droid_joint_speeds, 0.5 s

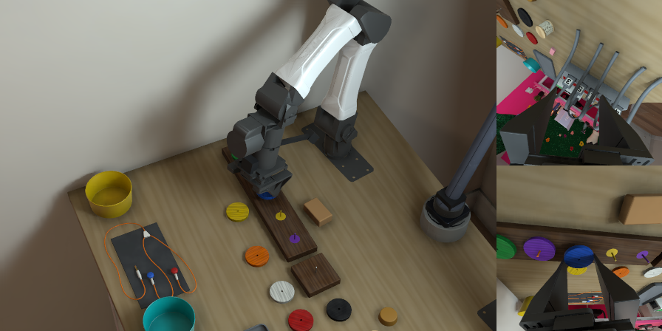R joints 10 -13 132 47 90 -1, 279 -264 49, 25 4 -97, -19 98 0, 48. L joints -32 -19 122 56 49 -24, 302 336 143, 58 -41 -71, 14 90 -41, 75. Camera 939 675 1433, -36 -55 -75, -84 55 0

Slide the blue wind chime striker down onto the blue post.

[0.01, 0.03, 0.09, -0.13, 0.01, 0.00, 0.49, 0.00, 0.00, 0.00, 0.00, 0.00, 0.00, 0.00]
